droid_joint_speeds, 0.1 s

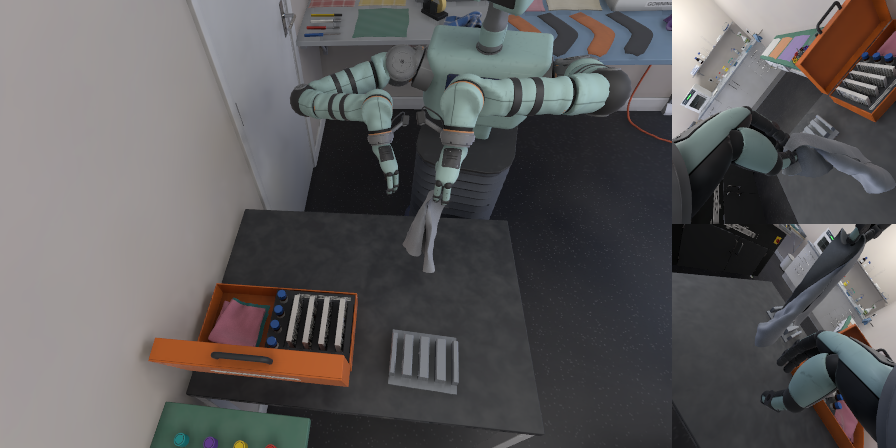R joints 55 70 -29 134 99 -97 72, 425 -181 221, 0 0 -100, 88 47 0, 36, tips 13 15 104, 18 64 105, 4 64 105. L joints 124 31 -82 74 114 -100 107, 559 -43 362, 1 -1 -100, -100 -9 -1, 0, tips 13 -36 103, 18 -47 105, 3 -46 105. Torso joints 244. Base. Camera 1122 -37 1010, -54 -25 -80, -31 95 -8

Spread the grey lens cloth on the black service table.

[0.00, 0.00, 0.00, 0.00, 0.00, 0.00, 0.00, 0.56, 0.000, 0.000, 0.000, 0.000, 0.000, 0.000, 0.000, 0.000, 0.000, 0.00, 0.02, 0.00, 0.02, 0.00, 0.00, 0.00, 1.00, 0.000, 0.000, 0.000, 0.000, 0.000, 0.000, 0.000, 0.000, 0.000, 0.000, 0.000, 0.000, 0.00]
